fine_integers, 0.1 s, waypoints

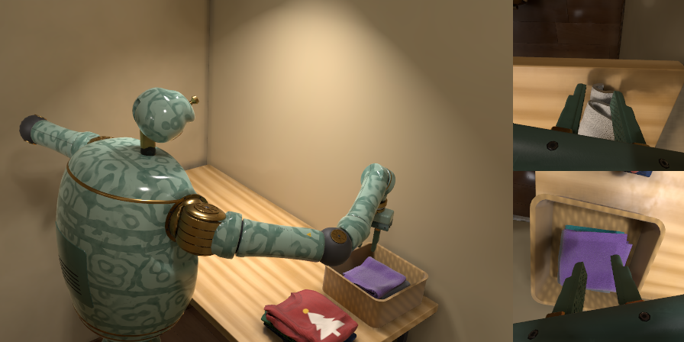R 592 -328 206, 0 0 -100, -38 92 0, 30. L 229 644 33, 15 -3 -99, 22 98 1, 31. Base. Camera -548 -1109 1041, 60 68 -42, 76 -64 6
59194,-32761,20634,6093,-30797,15,3008,22932,64358,3283,3337,29662,-149,3062,0,0,0

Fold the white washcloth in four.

59253,-32816,20587,6089,-30794,13,3008,22997,64386,2974,3316,29660,93,3062,-1,-72,3
